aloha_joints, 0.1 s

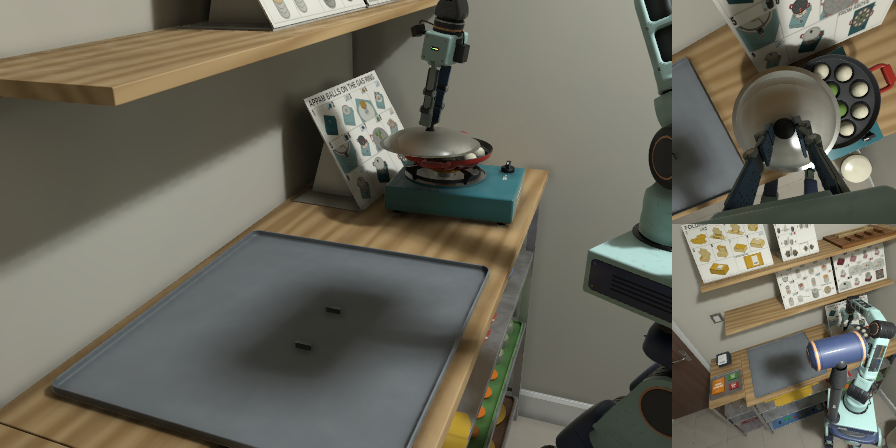R joints 28 28 46 84 -19 67 0, 583 58 247, 15 7 -99, 34 -94 -2, 34. Torso joints 352. Base. Camera -445 1084 595, 74 -55 -39, -60 -80 -2
[0.488, 0.486, 0.805, 1.473, -0.338, 1.166, -0.005, 0.25, 0.352, 0.000, 0.000, 0.000]

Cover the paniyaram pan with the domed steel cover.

[0.538, 0.541, 0.791, 1.411, -0.374, 1.181, -0.032, 0.16, 0.352, 0.000, 0.000, 0.000]
